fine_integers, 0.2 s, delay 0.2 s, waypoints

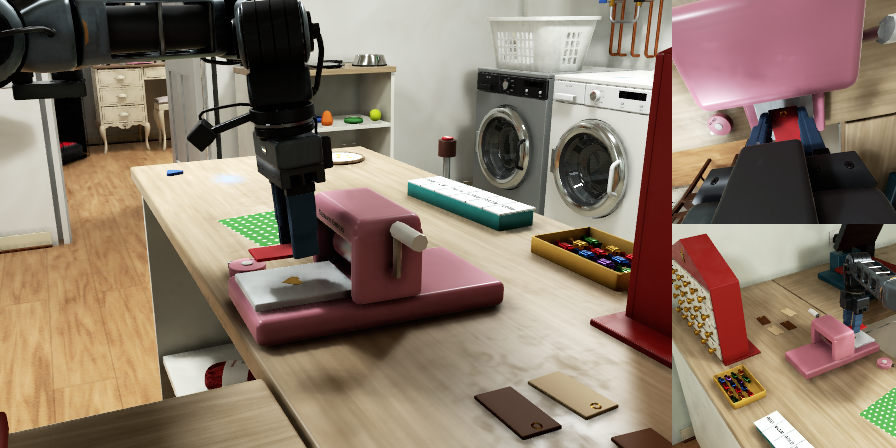R 631 -196 89, 9 -1 -100, -3 -100 1, 39. Camera 389 -886 328, 37 88 -29, 92 -39 -1
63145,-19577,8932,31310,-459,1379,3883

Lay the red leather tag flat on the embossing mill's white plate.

63285,-19496,7342,31314,-469,1388,3098
